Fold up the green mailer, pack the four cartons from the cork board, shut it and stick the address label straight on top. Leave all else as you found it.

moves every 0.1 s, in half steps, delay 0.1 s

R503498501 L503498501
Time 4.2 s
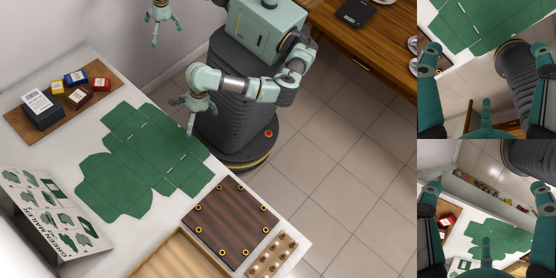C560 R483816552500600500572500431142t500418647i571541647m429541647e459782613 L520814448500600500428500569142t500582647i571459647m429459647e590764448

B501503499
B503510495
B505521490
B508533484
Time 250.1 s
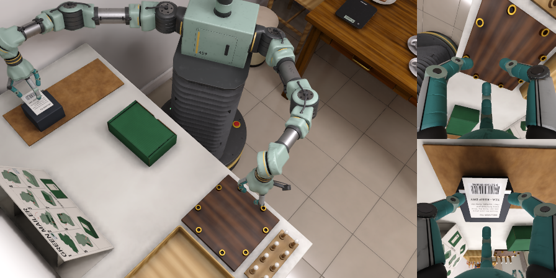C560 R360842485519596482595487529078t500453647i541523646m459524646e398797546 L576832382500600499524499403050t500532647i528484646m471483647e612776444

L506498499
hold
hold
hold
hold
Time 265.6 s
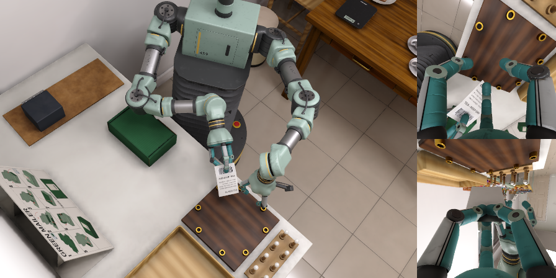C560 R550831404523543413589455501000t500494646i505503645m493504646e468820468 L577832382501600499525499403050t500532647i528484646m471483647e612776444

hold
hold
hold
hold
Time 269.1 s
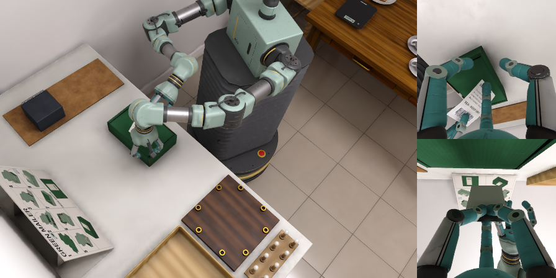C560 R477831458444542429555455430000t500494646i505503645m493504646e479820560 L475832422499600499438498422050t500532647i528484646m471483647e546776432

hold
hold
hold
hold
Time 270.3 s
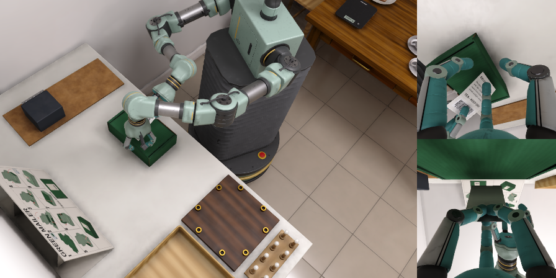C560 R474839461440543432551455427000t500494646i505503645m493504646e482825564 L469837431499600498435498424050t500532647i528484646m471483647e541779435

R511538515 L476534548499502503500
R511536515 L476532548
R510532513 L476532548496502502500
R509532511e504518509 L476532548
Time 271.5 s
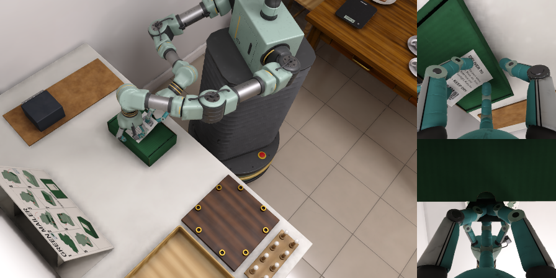C560 R476851464440542432551455427000t500494646i505503645m493504646e484833568 L460849446497600497434496425050t500532647i528484646m471483647e533786443

hold
L502496504
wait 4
L503506503
L503516503
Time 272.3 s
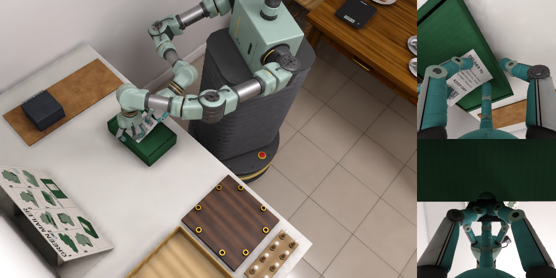C560 R476851464440543432551455427000t500494646i505503645m493504646e484833568 L460848446497600497434496425050t500532647i528484646m471483647e533786443

L503526503
L503528503
L503522503
hold
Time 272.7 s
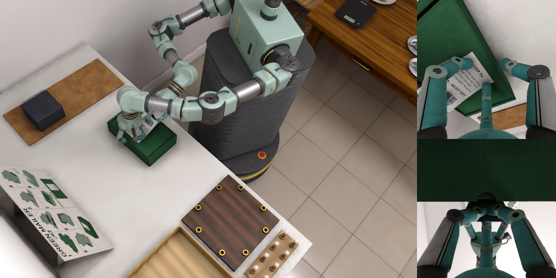C560 R476851464440543432551455427000t500494646i505503645m493504646e484833568 L460852446497600497434496425050t500532647i528484646m471483647e533788442

Rt500507496i492495494m510494494
Rt500498499i500500499m501499498 L503506501
Rt500493500i506504501m496502500
Rt500493501i506504502m495503501 Li500500501
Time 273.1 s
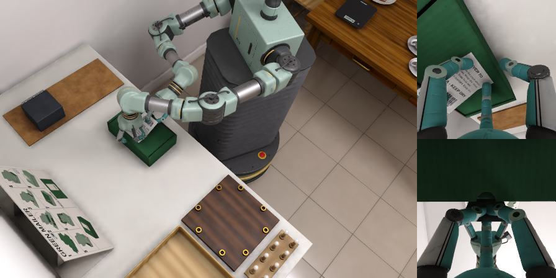C560 R476851464440543432551455427000t500492645i506503645m492504646e484833568 L460853446497600497434496425050t500532647i528484646m471484646e533789442

Ri506505502m495503501 Li500500501
Rt500494502i506506503m498502501
Rt500493502i507506503
R502498504i507507503 Li501500501
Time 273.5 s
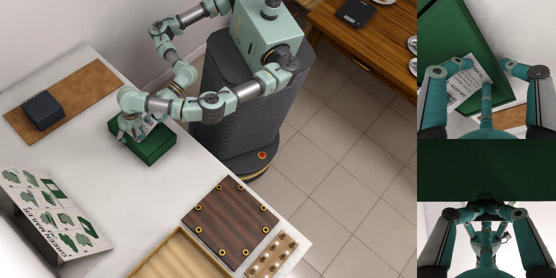C560 R477851464440542432551455427006t500490645i508503644m487507647e484833568 L460853446497600497434496425050t500533647i528483646m471484646e533789443

Rt500493503i507508504
R503498505t500492503i508508504m500499500
R513498518i508509504
R526498532t500492503
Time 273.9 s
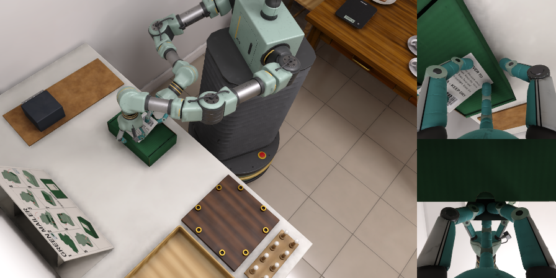C560 R477851464440542432551455427011t500487646i512506646m488507647e484833568 L460853446497600497434496425050t500533647i528483646m471484646e532789443

R537498542i502502501 Lm501499500
R544496548t500499500i497497499 Li503502501m501501500
R548496551t500502499i496496498
R542492553t500498499i501499498m496503500e502520523
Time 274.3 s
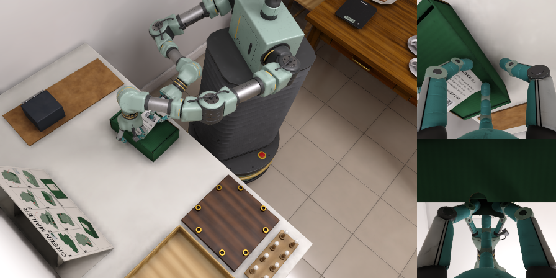C560 R482851470440542432551455427019t500480649i515510648m487507647e484836571 L460853447497600497434496425049t500533647i527483646m472482646e532789443

R508472560t500488498i509505499m489507500e486496542
R469450567t500478498i517509500m482511500e469466561 Li503501502m500501501
R431434571t500476497i516509500m483510500e456440582 Li504500502
R412432571t500482497i511506500e454428596 Lm499501501
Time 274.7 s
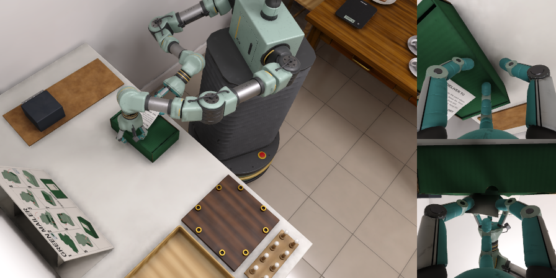C560 R482847480440542432551455427046t500464647i525514647m475515647e483837576 L460852447497600497434496425048t500533647i527484646m472484647e532789443

R400432570m495503500e459426602
R398432569t500497500e466424604
R397432567t500501501e474426602 Li504499501m498500500
R402434565t500504501e483432596
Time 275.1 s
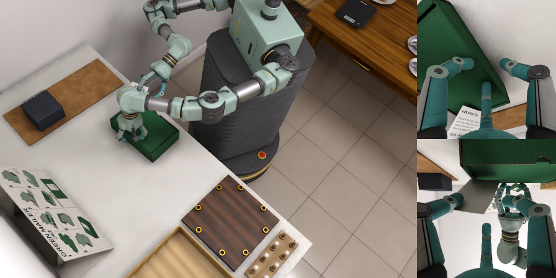C560 R467837490440543432551455427067t500451644i532519647m468519647e476826591 L460852447497600497434496425048t500533647i528484647m472484647e532789443

R430450548t500506501e491452570 Li505499501
R460470527t500507501e496474539
Rt500506501e499492516
Rt500505501 Lm497500501
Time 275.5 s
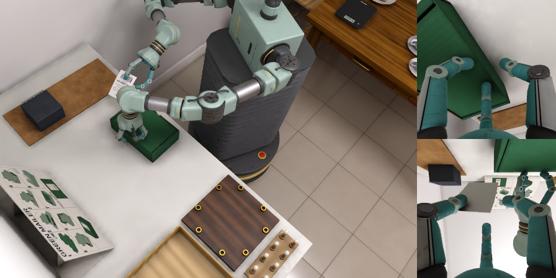C560 R456830498440543432551455427062t500458646i533519647m467519647e474817604 L460852447497600497434496425049t500533647i528484646m472484646e532789443

Rt500504501
Li505498502
hold
R503498501
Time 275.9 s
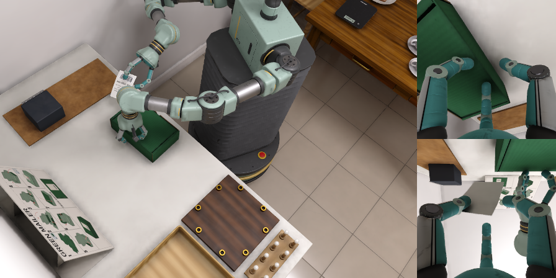C560 R456830498440542432551455427059t500463647i533519647m467519647e474817604 L460852447497600497434496425049t500533647i528484646m472484646e532789443

Lm497500501
hold
Rt500499500 Li506498502m496500501
R502498499
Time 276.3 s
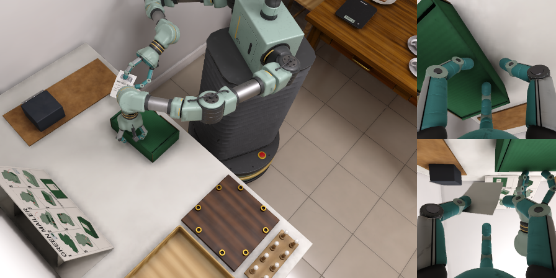C560 R456830498440542432551455427059t500463647i533519647m467519647e474817604 L460852447497600497434496425049t500533647i528484646m472484647e532789443

hold
hold
hold
R513500481501504502500t500499500 L502494499498498501500
